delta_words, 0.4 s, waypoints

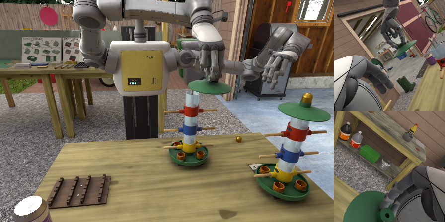R 129 145 575, 1 100 -1, 15 -1 -99, 17, tips 16 33 134, 27 66 136, 7 67 135, -11 47 60. L 381 201 718, -34 87 -37, 59 50 64, 66, tips 12 -10 134, 25 -92 136, 7 -92 135, -11 -44 72. Base. Camera 513, 1 41 91, 100 -1 0

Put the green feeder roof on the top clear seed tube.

R left 35 down 1 away 98 cw 1 close 15t501522493i497486495m500491496r500499500 L right 0 tipaway 0 open 1t500500500i500500500m500500500r500500499 B500500500
